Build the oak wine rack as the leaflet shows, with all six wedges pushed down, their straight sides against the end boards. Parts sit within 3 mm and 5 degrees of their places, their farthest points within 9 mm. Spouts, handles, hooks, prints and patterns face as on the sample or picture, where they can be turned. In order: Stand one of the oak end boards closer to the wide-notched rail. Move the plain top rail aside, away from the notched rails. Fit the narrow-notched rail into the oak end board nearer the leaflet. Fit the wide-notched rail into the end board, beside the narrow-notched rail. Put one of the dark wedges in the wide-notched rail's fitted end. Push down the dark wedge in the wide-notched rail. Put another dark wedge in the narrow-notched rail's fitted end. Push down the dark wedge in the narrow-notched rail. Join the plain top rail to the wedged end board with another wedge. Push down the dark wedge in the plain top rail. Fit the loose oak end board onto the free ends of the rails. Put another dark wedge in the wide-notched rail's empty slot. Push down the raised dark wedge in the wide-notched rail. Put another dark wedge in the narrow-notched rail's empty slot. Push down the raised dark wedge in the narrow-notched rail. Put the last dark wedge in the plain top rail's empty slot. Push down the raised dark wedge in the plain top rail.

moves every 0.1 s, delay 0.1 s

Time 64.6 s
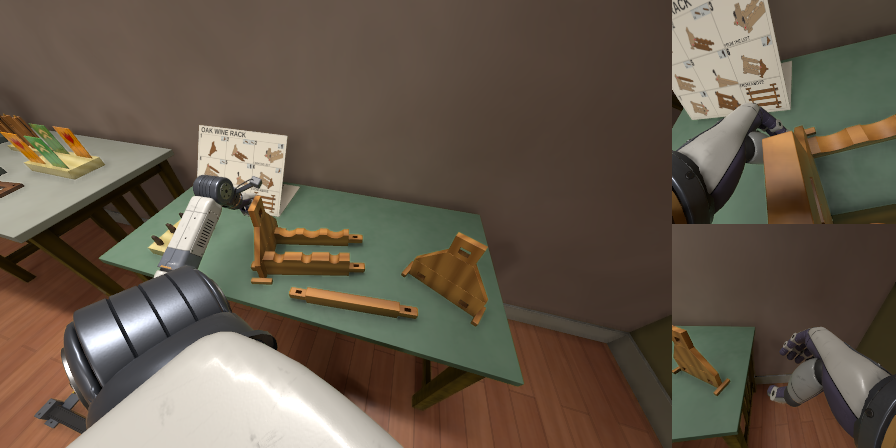C544 R639588271469579553561474575053t515512624i521580626m504581625r487581622l473583609e606610174 L436633394529596495513491401000t516458625i524448625m506448624r490460566l479461559e408615297 E540544

L502519499t501485494i498508497m500505498
L502521499r500500497
L502521500r500500497l501499498
L502520500l501499498
L503518498r500500497l501499498
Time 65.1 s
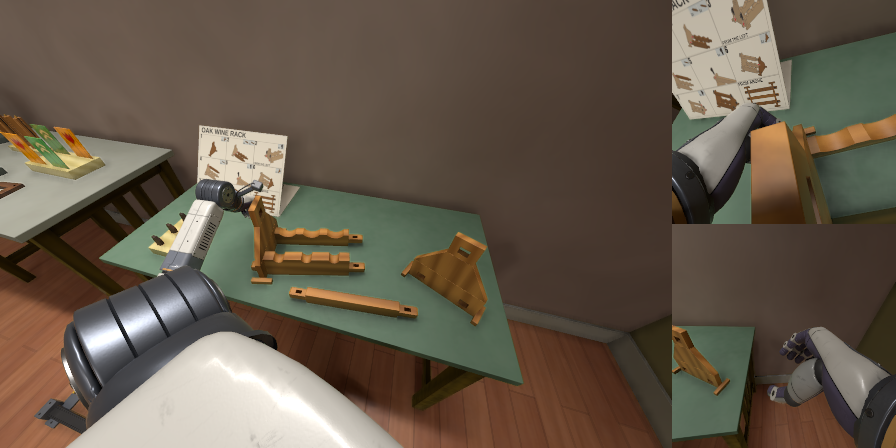C544 R639588271469579553561474575053t515512624i521580626m504581625r487581622l473583609e606610175 L436635394529596495513491401000t516456624i524448625m506450623r490460562l479460555e409616297 E540544

L503518498r500500497l500500498
hold
Lr500499497l500500498
hold
hold
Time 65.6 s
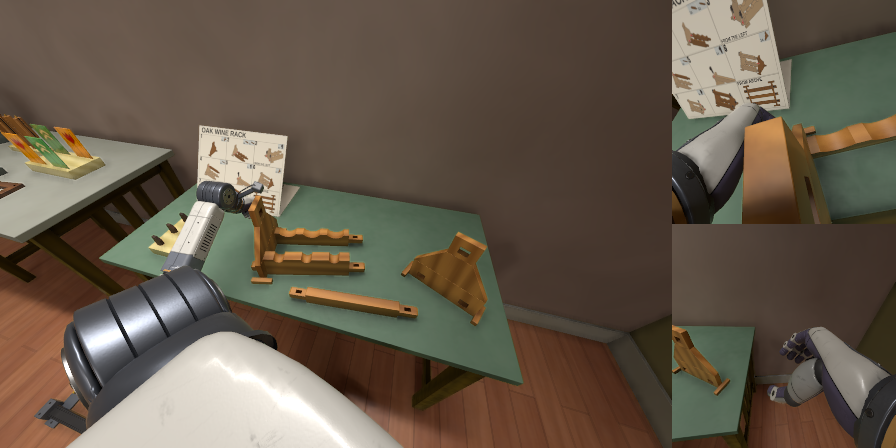C544 R639588271469579553561474575053t515512624i521580626m504581625r487581622l473583609e606610175 L436636394529596496513492401000t516456624i524448625m506450623r490459557l479459552e409617297 E540544

L502520498r500499499l500499499
L502524498
L501526498
L501525498r499499499
L501525498
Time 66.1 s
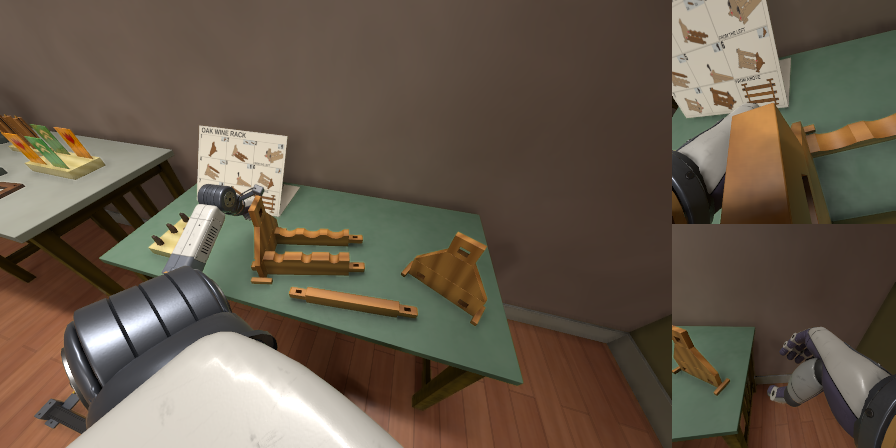C544 R639588271469579553561474575053t515512624i521580626m504581625r487581622l473583609e606610175 L435639394529596496513492401000t516456624i524448625m506450623r490458556l478458551e409618296 E540544

L501524498
L501522498
L501522498
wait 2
L501524498
L501526497
L501527497
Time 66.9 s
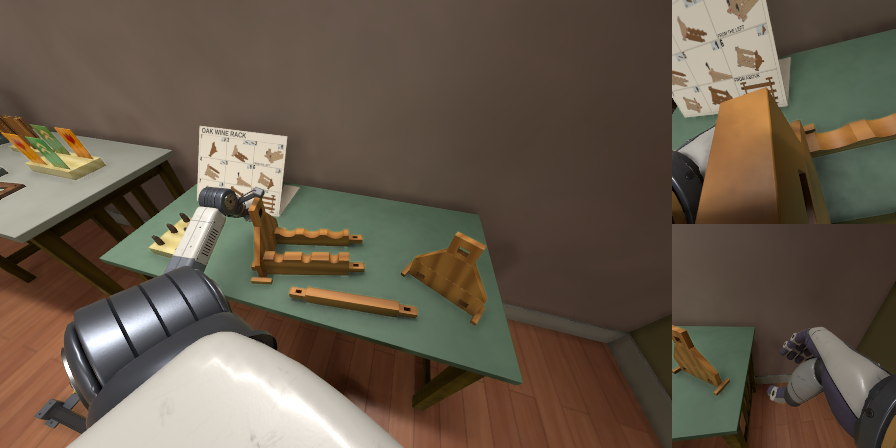C544 R639588272469579553561474575053t515512624i521580626m504581625r487581622l473583609e606610175 L435640395529596497513493401000t516456624i524448625m506450623r490458556l478458551e410618295 E540544

L501529497
L501530497
L501531497
hold
hold
